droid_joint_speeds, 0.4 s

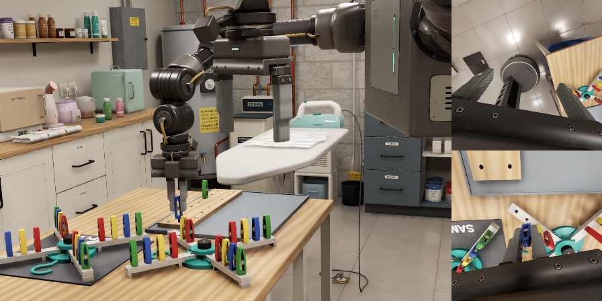R joints 90 29 -116 88 -65 1 68, 552 -258 95, 0 -1 -100, -99 15 0, 15. L joints 136 48 -120 136 -73 25 -149, 383 312 355, 0 0 -100, 60 -80 0, 110. Torso joints 839. Base. Camera 400 1124 469, 2 -98 -17, -100 -2 -3

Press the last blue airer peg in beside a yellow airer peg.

[0.03, -0.04, -0.17, -0.02, 0.16, 0.05, -1.21, 1.00, 0.00, 0.00, 0.00, 0.00, 0.00, 0.00, 0.00, 0.00, 0.000, 0.000, 0.000, 0.000]
